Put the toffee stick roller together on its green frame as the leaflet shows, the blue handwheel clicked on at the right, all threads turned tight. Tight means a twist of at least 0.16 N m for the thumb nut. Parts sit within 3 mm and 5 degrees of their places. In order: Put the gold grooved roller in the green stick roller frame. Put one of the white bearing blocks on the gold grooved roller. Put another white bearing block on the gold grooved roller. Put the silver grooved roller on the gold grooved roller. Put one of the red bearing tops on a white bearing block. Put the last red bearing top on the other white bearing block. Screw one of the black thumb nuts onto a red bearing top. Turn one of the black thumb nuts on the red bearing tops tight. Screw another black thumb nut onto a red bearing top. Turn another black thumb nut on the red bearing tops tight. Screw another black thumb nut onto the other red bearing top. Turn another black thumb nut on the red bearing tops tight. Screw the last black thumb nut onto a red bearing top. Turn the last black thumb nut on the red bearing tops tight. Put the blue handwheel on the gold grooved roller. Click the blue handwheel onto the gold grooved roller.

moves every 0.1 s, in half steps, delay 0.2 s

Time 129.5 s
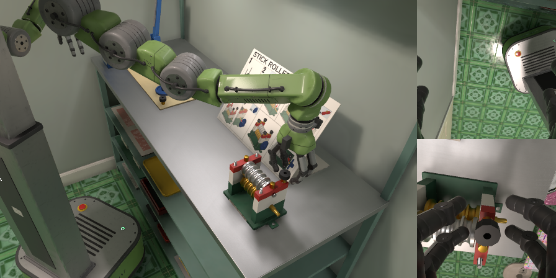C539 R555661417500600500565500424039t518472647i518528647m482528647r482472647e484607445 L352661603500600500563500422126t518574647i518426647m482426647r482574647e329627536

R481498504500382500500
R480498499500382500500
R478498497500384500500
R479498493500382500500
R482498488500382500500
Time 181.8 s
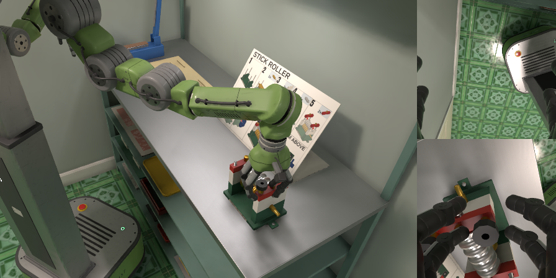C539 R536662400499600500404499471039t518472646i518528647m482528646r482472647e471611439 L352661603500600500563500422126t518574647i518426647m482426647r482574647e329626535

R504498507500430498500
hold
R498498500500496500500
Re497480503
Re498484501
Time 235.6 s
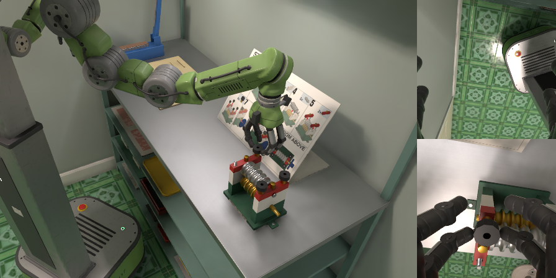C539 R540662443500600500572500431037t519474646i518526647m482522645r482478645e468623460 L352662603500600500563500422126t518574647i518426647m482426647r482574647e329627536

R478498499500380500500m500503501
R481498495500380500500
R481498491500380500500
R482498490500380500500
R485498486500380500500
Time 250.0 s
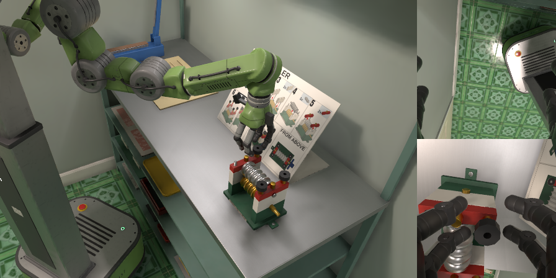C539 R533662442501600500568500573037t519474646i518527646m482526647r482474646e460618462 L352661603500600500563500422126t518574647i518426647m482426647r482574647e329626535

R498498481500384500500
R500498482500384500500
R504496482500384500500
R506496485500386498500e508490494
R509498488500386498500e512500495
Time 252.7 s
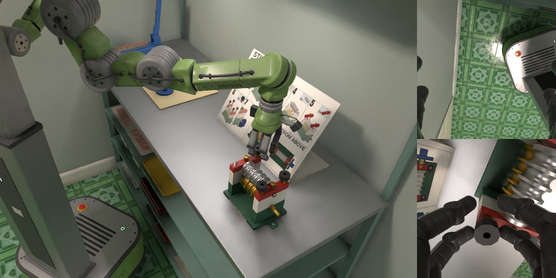C539 R540662437500600500443500418018t519483646i518518646m482521647r482479647e467609458 L352662603500600500563500422126t518574647i518426647m482426647r482574647e329626535

R481498491500616500500t500512494i500483490m500469485r500532484
R479498493500620500500t500504498i500493497m500477491r500523490
R478498499500622500500t500496502i500504502m500487496r500513496
R479496503500622500500t500490503i500512505m500496499r500505499
R480498506502620500500r500505499
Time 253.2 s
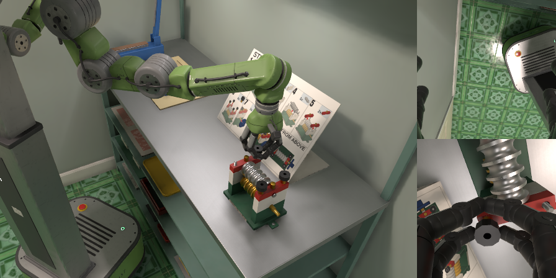C539 R537662435501600500401501487000t519493642i518504641m482520646r482481646e465615458 L352661603500600500563500422126t518574647i518426647m482426647r482574647e329626535

R483498510502620500500t500496501i500506502m500493498r500508497
R485498513501620502500t500506498i500492497m500484495r500517494e492512506
R488498516501620502500t500515493i500479489m500473488r500528487e492500508
R492498517500620500500t500521490i500472484m500464481r500537480e496498509
R496498518500620500500t500514493i500481489m500467483r500534482e498500508
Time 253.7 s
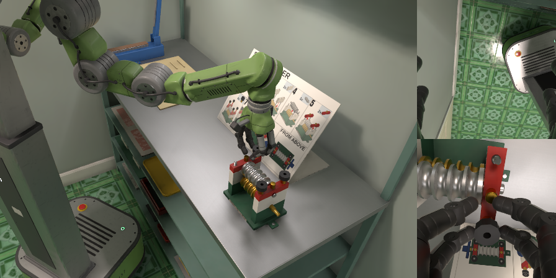C539 R533662437500600500446500584011t519486645i518513644m482520647r482480647e462622459 L352661603500600500563500422126t518574647i518426647m482426647r482574647e329626535

R502498519500620500500t500505498i500493497m500475489r500526489e501498506
R504498517502620500500t500498501i500502501m500485494r500516494e505496505
R509496514502620500500t500491503i500512504m500495498r500506498e507498504
R512498511500620500500t500491503i500513504m500496499r500505498e510498502
R514498510500620500500t500495502i500507503m500493498r500509498e514504501 Le500498500
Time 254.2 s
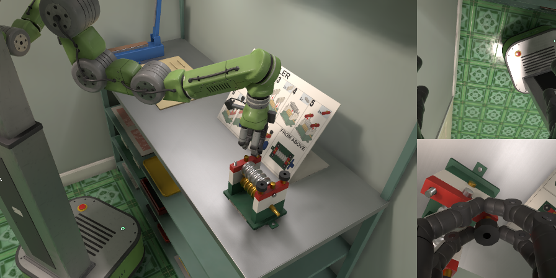C539 R533662442500600500552500585000t519492642i518504641m482520646r482481646e461621461 L352662603500600500563500422126t518574647i518426647m482426647r482574647e329626535

R515498506500616498500t500506498i500492497m500483494r500519493e515502499
R512498503500594498500t500517492i500476488m500470486r500532485e513504499
R508496502500572498500t500522488i500469482m500462479r500541477
R506496499500560498500t500514493i500480489m500466482r500537480
R506496499500556498500t500507497i500491496m500473488r500529487e505496497
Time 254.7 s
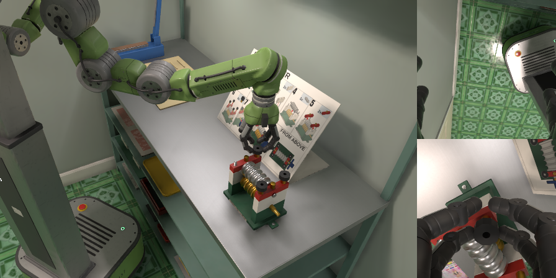C539 R537662444500600500600500499000t519492642i518506641m482519646r482480647e465622462 L352661603500600500563500422126t518574647i518426647m482426647r482574647e329626535

R505496497500556500500t500499500i500500501m500483493r500520492
R505496495500556500500t500493502i500510504m500493498r500510497
R506496493500558498500t500490503i500514505m500497499r500505499
R503498495500554498500i500512504
R501498494500534500500t500502499i500497498m500486495r500516494
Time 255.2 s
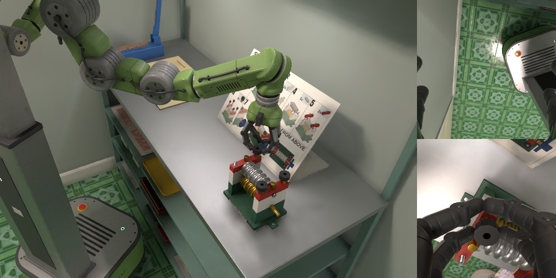C539 R539662444500600500586500449000t519490643i518505641m482520646r482480647e467622461 L352662603500600500563500422126t518574647i518426647m482426647r482574647e329626535

Rt500515494i500480490m500473488r500529487
Rt500525487i500466480m500460478r500541476
Rt500522488i500471481m500458475r500543473
Rt500496502i500502503m500480491r500522490
R496496499t500479505i500519507m500512500r500488500
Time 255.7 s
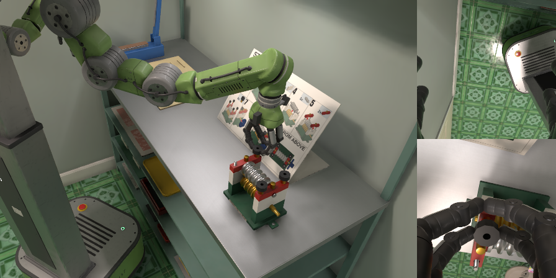C539 R540662443500600500570500429000t519493642i518503640m482519646r482481646e469623460 L352662603500600500563500422126t518574647i518426647m482426647r482574647e329626535

Ri500518507m500511499
Ri500516504m500511499r500488499
Ri500513502m500508500r500491500
Rm500501501r500499500
Ri500506500m500498502r500503501
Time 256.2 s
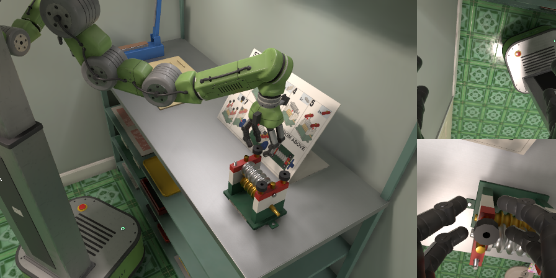C539 R540662443500600500570500429031t519473646i518520646m482530645r482470646e468623460 L352661603500600500563500422126t518574647i518426647m482426647r482574647e329626535

hold
Rm500497501
hold
Rr500501500
hold
hold
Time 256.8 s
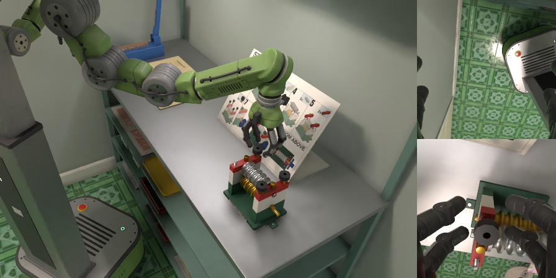C539 R540662443500600500570500429040t519472646i518527646m482528647r482472647e468623460 L352662603500600500563500422126t518574647i518426647m482426647r482574647e329626535

R492476508500488500500i500501500m500501500r500499500
R487456520500474500500
R480462530500452500500
R477482536500432500500
R477494536500424500500
R480500532500422500500
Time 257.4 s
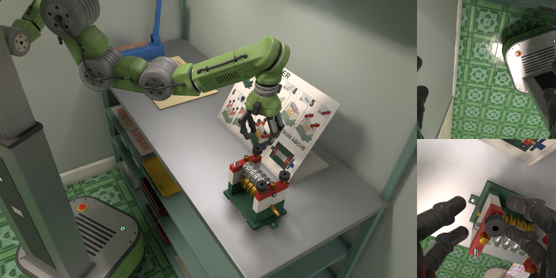C539 R537656448500600500586500450040t519472646i518528646m482528647r482471647e467619462 L352662603500600500563500422126t518574647i518426647m482426647r482574647e329626535

R482504531500422502500
R482504533500422502500
R480504532500422500500
R480506532500422500500
R480506534501424502500
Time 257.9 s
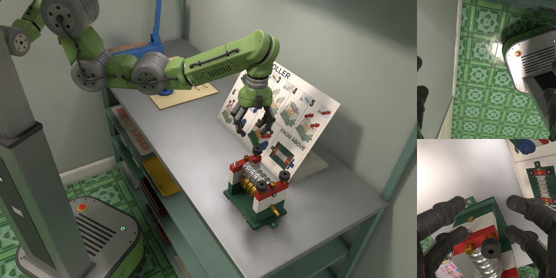C539 R533656457500600499598500520040t519472646i518528646m482529647r482471647e460618467 L352661603500600500563500422126t518574647i518426647m482426647r482574647e329626535

R479506536500424502500
R477506538500422500500
R477508538500422500500
R476508540502422500500
R476508542500422500500
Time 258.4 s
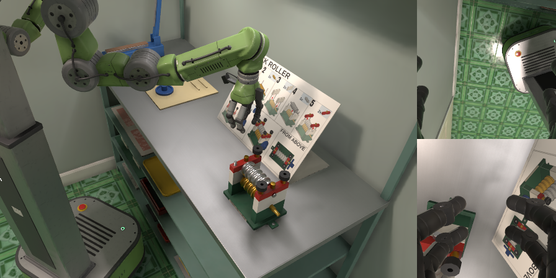C539 R527659467501600500560500580040t519472646i518528646m482529647r482471647e454617471 L352662603500600500563500422126t518574647i518426647m482426647r482574647e329626535

R473508545500424500500
R472508547500424502500e478508515
R472510551500422502500e482520516
R469510552500422500500e478520515 Le500500500
R468512556502422500500e475518517
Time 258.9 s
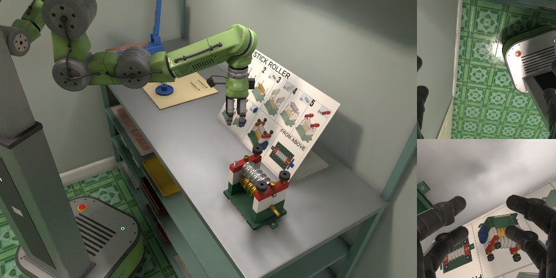C539 R521661479500600499491501600040t519472646i518528646m482529647r482471647e447618476 L352662603500600500563500422126t518574647i518426647m482426647r482574647e329626535

R465512562502424500500e475518517 Le500498500
R461516569500424500500e473518518
R458516574500422500500e471510518
R452518583500424502500e473516520
R448518590500428500500
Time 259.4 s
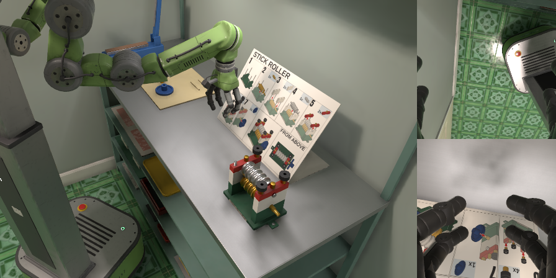C539 R512665496501600499427501569040t519472646i518528646m482529647r482471647e440623480 L352662603500600500563500422126t518574647i518426647m482426647r482574647e329626535

R443518591502436500500
R441514591501444502500
R439514592502452500500
R439512592502460500500
R438510590502470500500
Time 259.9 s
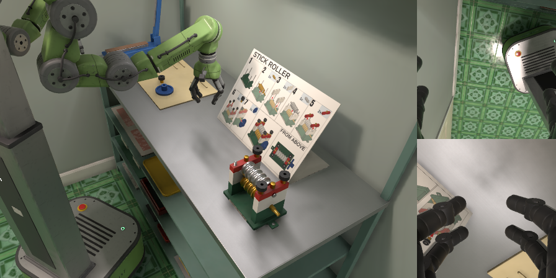C539 R498670521500600499401500514040t519472646i518528646m482529647r482471647e432626485 L352662604500600500563500422126t518574647i518426647m482426647r482574647e329626535

R438508590502476500500
R436506590501480502500
R436504590501484502500e495496532
R436506590502488500500e494494534
R436506590502492500500e497502540
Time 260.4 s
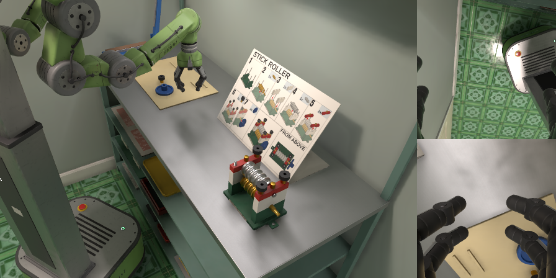C539 R481673546500600499401500488040t519472646i518528646m482529647r482471647e429628492 L352662604500600500563500422126t518574647i518426647m482426647r482574647e329626535

R436504590502496500500
R438504590502498500500
R436506590
R436508588
R438512586
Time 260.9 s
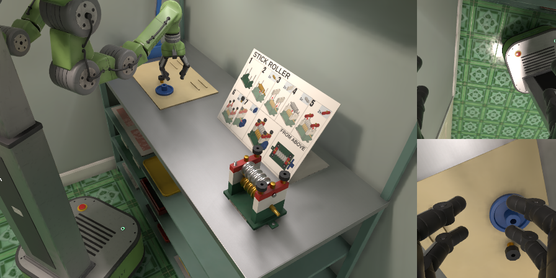C539 R464675570500600499402500482040t519472646i518528646m482529647r482471647e428628504 L352662604500600500563500422126t518574647i518426647m482426647r482574647e329626535

R444516581504500501500
R459526560
R475530535
R489520514
hold
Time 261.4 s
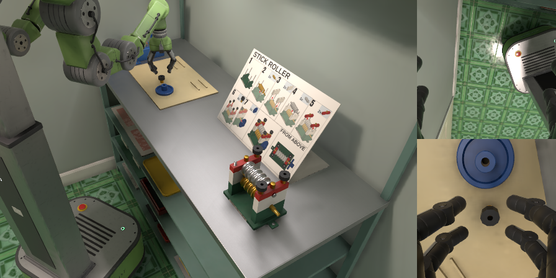C539 R450680591500600499402500481040t519472646i518528646m482529647r482471647e426629518 L352662604500600500563500422126t518574647i518426647m482426647r482574647e329626535

hold
hold
hold
hold
R502500499
R505500497
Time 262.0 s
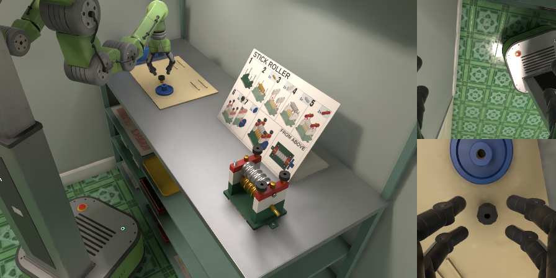C539 R449682592500600500402500482040t519472646i518528646m482529647r482471647e425630519 L352662604500600500563500422126t518574647i518426647m482426647r482574647e329626535

hold
hold
hold
R497516497e498496500
R495534497
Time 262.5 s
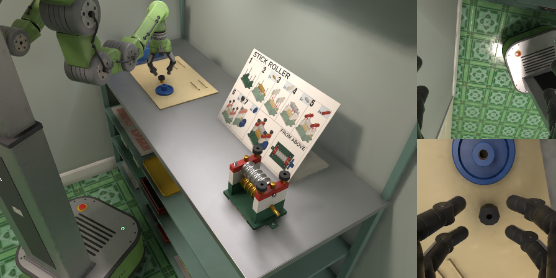C539 R450682592500600500402500482040t519472646i518528646m482529647r482471647e426630519 L352662604500600500563500422126t518574647i518426647m482426647r482574647e329626535

R495542497
R499538498
R499528498
R500520498
R499510498
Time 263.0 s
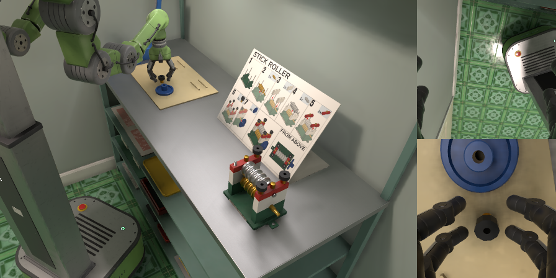C539 R449691591500600500402500482040t519472646i518528646m482529647r482471647e425632518 L352662604500600500563500422126t518574647i518426647m482426647r482574647e329626535

hold
hold
hold
Rt500503500i500497500m500497500r500503500
Rt500508500i500492500m500491500r500509500
Rt500503499i500495499m500494499r500506499
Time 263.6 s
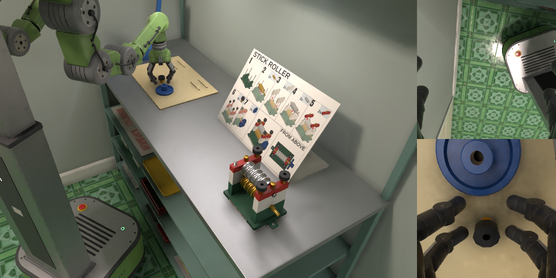C539 R449693591500600500402500482040t519472646i518528646m482529647r482471647e425634518 L352662604500600500563500422126t518574647i518426647m482426647r482574647e329626535

Rt500515495i500478492m500478492r500522492
Rt500503500i500497500m500497500r500503500
Ri500499501m500502501r500498501
Rt500500501i500499502m500493499r500507499
Rt500515494i500478491m500474489r500526489
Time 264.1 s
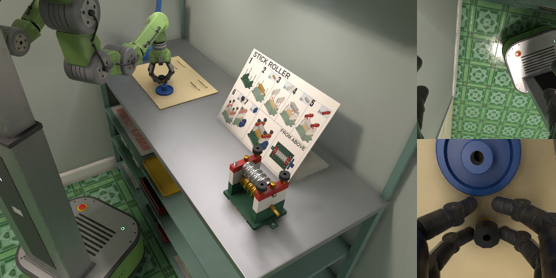C539 R449693591500600500402500482015t519484645i518514644m482521646r482479646e425634518 L352662604500600500563500422126t518574647i518426647m482426647r482574647e329626535

Rt500526487i500464479m500460478r500540478
Rt500518490i500474484m500465481r500535481
R500498498t500490505i500515506m500499501r500502501
R500492498t500489505i500517507
R500484498
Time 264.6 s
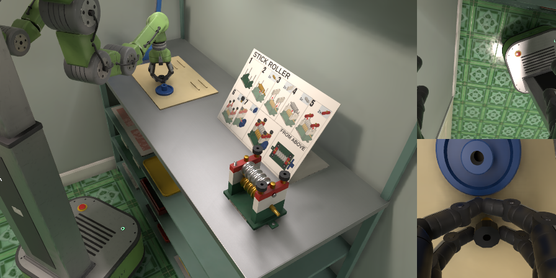C539 R449693591500600500402500482000t519492642i518502639m482519646r482481645e425634518 L352662604500600500563500422126t518574647i518426647m482426647r482574647e329626535

R499472498m500497500r500504500
R499462498i500503501m500496499
R500454498m500495499r500505499
R500454498i500499500m500494499
R500470498i500499500r500506499
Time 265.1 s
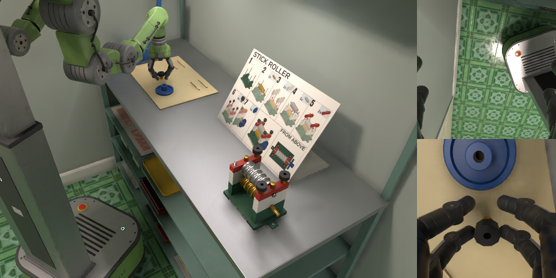C539 R449687591500600500402500482021t519482647i518519646m482521648r482479648e425632518 L352662604500600500563500422126t518574647i518426647m482426647r482574647e329626535

Rm500493498
Rr500507498
hold
Rm500493497
R501496494m500492497r500508497
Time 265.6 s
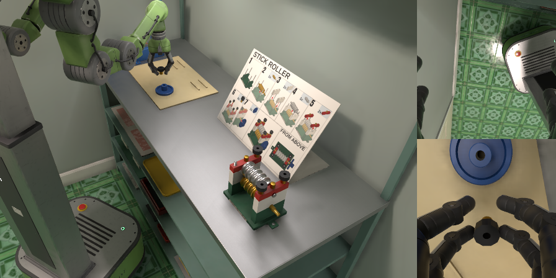C539 R449682591500600500402500482021t519482647i518518646m482520648r482480648e425629518 L352662604500600500563500422126t518574647i518426647m482426647r482574647e329626535

R511488480
R524480458m500491497
R540480435r500509497
R552486418
R559490407m500490497r500510496e506496442
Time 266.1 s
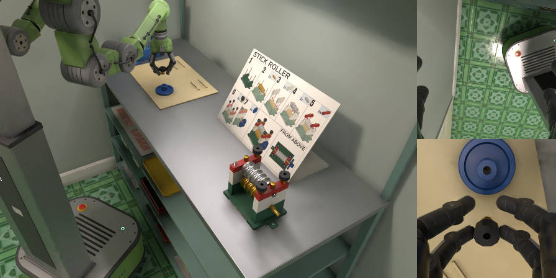C539 R453679586500600500402500482021t519482647i518518646m482520647r482480647e426629515 L352662604500600500563500422126t518574647i518426647m482426647r482574647e329626535

R561492406498500500500
R561494408r500510496
R561496408m500489497
R561494408498498500500r500511496
R561494408
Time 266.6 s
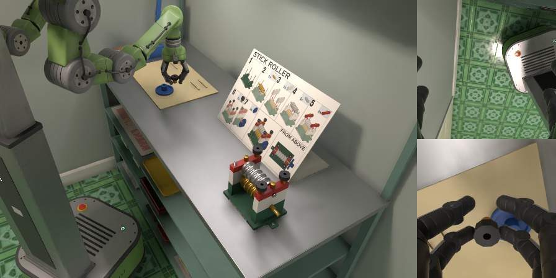C539 R468677561500600501402500482021t519481647i518518646m482520647r482480647e426629499 L352662603500600500563500422126t518574647i518426647m482426647r482574647e329626535

R561492406498496500500m500488496
R561492406498496500500r500512496
R561492408498494500500
R561490408499492498500m500487495
R561488408499492498500m500486495e514496483
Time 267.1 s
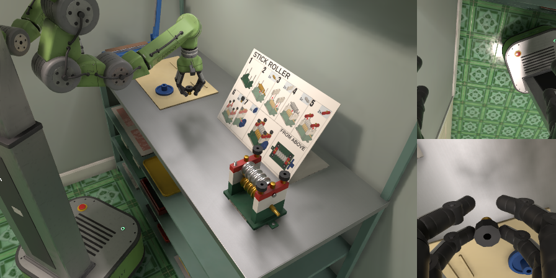C539 R485675537499600501402500479021t519481647i518518646m482520647r482480646e427628489 L352662603500600500563500422126t518574647i518426647m482426647r482574647e329626535

R561488408498490500500r500513496e522504487 Le500498500
R557488407498488500500
R554486404499486498500m500486495
R548484400499484498500r500514496
R542482399498482500500m500485495
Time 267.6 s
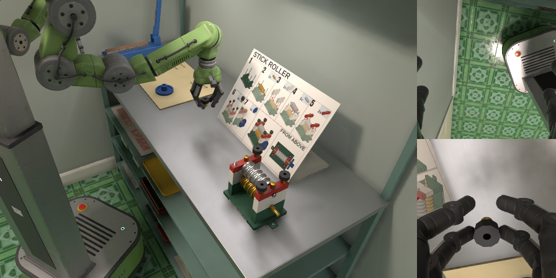C539 R501672512500600501405500469021t519481647i518518646m482520647r482480647e431627484 L352662604500600500563500422126t518574647i518426647m482426647r482574647e328625535

R537478398498478500500r500515496
R532478399499476498500
R528476398499474498500m500485495
R526472397498470500500m500484495r500516495
R524470399498466500500
